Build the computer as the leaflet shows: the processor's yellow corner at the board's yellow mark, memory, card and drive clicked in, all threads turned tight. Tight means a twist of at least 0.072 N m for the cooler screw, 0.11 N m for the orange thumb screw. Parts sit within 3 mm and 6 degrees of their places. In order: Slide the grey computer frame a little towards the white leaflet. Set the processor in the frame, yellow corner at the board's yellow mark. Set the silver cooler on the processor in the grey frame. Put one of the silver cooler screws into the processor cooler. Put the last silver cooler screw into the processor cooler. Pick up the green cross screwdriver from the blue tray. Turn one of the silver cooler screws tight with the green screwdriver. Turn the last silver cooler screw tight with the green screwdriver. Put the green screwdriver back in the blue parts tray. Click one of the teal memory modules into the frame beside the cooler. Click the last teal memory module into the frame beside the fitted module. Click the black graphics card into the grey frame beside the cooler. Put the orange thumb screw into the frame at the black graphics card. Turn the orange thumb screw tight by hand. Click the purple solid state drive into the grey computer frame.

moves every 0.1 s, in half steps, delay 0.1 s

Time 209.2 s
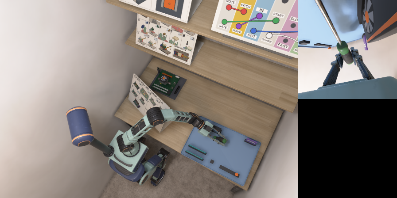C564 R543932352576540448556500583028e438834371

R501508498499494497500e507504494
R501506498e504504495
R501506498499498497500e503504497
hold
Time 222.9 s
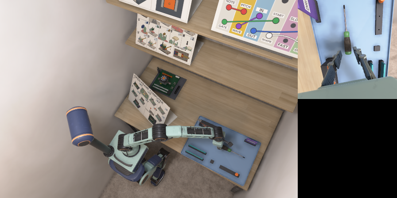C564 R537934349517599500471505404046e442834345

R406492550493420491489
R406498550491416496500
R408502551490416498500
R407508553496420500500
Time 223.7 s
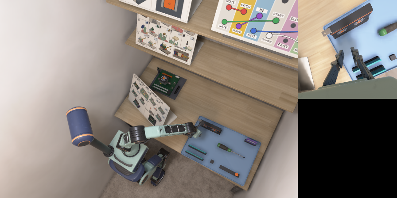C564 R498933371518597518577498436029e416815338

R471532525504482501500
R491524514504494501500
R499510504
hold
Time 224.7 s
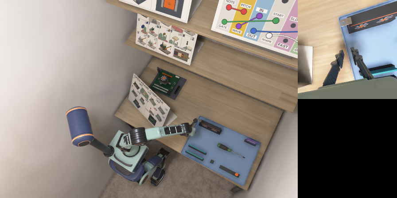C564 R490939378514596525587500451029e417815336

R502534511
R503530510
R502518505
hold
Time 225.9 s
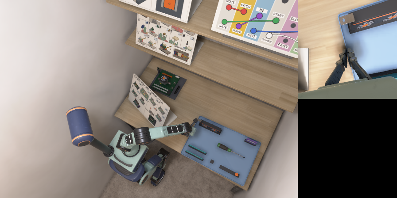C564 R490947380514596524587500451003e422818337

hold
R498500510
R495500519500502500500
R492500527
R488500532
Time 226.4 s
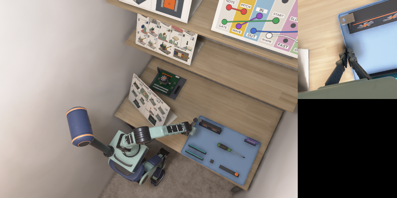C564 R490947381514596523586499450003e422818338

R487500529
R488500527500500500500
R488500527
R489502530501500503500
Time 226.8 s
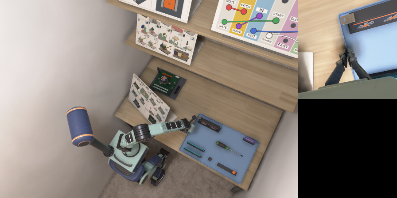C564 R488947386515596522586499448003e422817341

R489502530
R488502527
R490502522
hold
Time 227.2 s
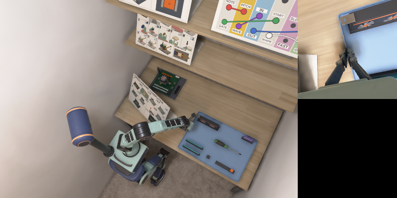C564 R487947391515596523585499447003e422817344

hold
hold
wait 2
R497500503500498500500
R500500500500500500520
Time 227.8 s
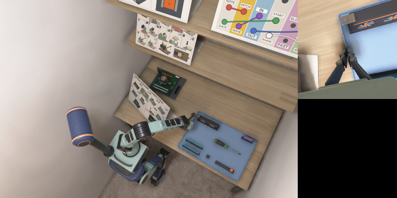C564 R487947391515596523585499447003e422817344

hold
hold
hold
hold
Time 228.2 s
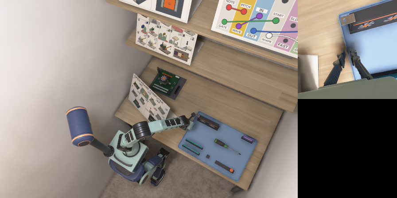C564 R487947391515596522585499447024e422817344

hold
hold
hold
R498484495
R494466487499504502500e474486490
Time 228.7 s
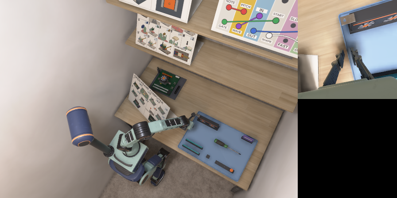C564 R487946391515596523585499447026e422817344

R496456471498522506500e466482494
R502458454498546512500
R509464443500568517500
R510472440499582519500
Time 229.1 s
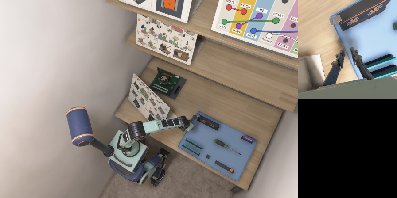C564 R487937383514597518569504428026e415814343

R510480440499588519500
R510484444497590518500
R511486442496590518500
R512488440494590517500
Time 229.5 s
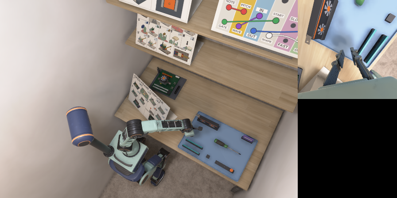C564 R489933370509599509509509401026e413812346

R513494438492584514500
R512502440493572512500
R509514452495548509500
R505522470496524505500
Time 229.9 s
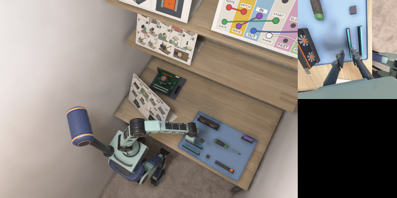C564 R492932357501600502452502412026e416814348

R503518486
R501506496498502499500
hold
hold
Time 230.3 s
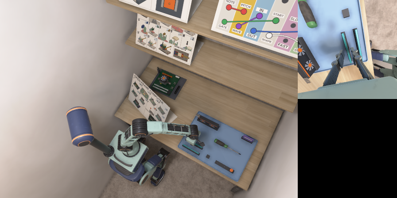C564 R492935354500600500446500416026e419816348

hold
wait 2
R500512500500500500497
R500524500500500500495
R500528500
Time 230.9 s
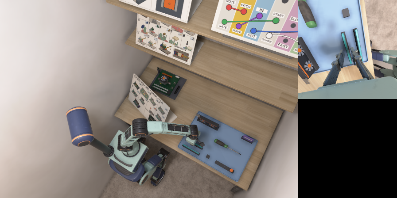C564 R492937354500600500446500416022e419816348

R502522501
R502514501
hold
hold
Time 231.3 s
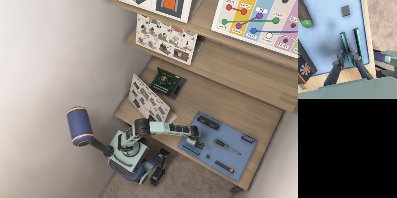C564 R493941354500600500446500416021e422818348

R500500500500498500479
R500500500
hold
hold
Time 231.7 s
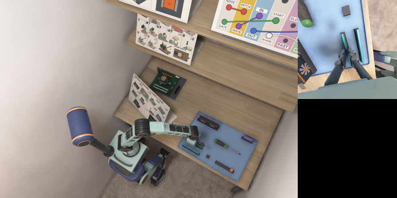C564 R492941354500600500447500415007e422818348

hold
hold
hold
hold
R500482500
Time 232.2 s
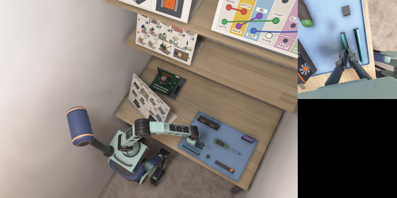C564 R492941354500600500447500415006e422818348

R499462504
R493444512
R487434529501500498500e458476499
R480434559502500494500
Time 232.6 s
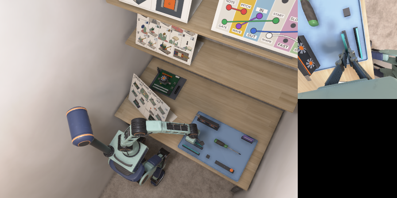C564 R492932356501600500447500415006e418815349

R476440587504500491500
R478452609505500487500
R483464618506500483500
R491474619508498484500
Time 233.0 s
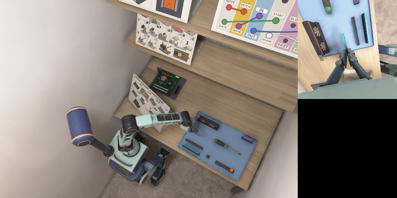C564 R487920376510600503447507416006e406810352

R493480621512498485500
R492484623512498490500
R490486622511498493500
R486490623508498497500
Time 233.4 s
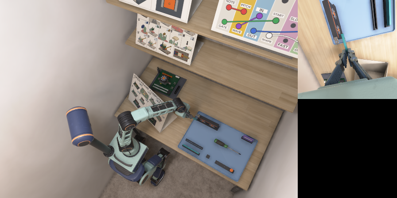C564 R485915403519598510449518416006e402808357

R477494622507498498500
R464496617508500501500
R452498610507500503500
R438502603505498504500
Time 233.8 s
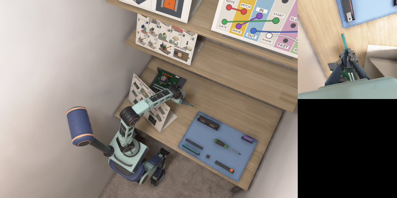C564 R478914430519597515449522417006e404811364

R425506598502498505500
R414510587498498510500
R406512580494498515500e509516540
R405516575490498515500e512522547
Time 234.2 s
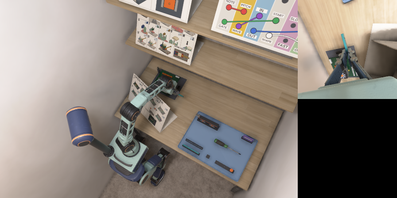C564 R461916450513598514449519416006e404813372

R406522573486498514500e512528560
R410530579487498512500e514536571
R419538583488500510500
R438548575491500507500
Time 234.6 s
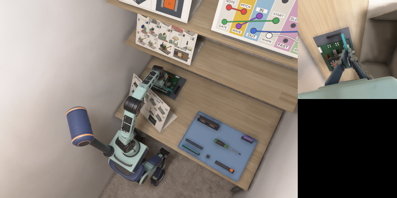C564 R441921467503600504449505414006e407819385

R458554561494500504500
R480548537
R492540516
R499520504502500501500
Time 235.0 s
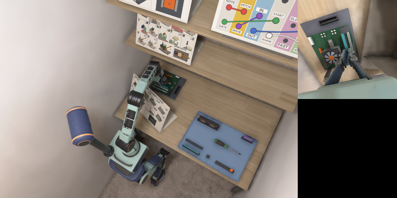C564 R433932479500600499449500414006e408829400

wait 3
R500500500
hold
hold
R497508501498498499500
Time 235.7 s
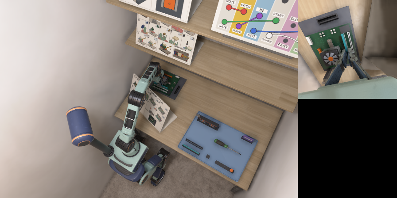C564 R432934479500600500449500414006e409830401

R496516505497498501500
hold
hold
hold
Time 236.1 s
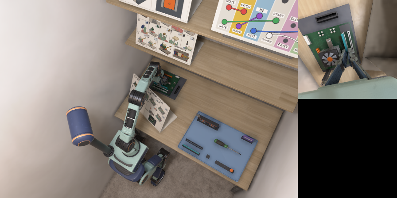C564 R432936480499600499449499414006e409831402

hold
R500506500
R500510500
R500512500
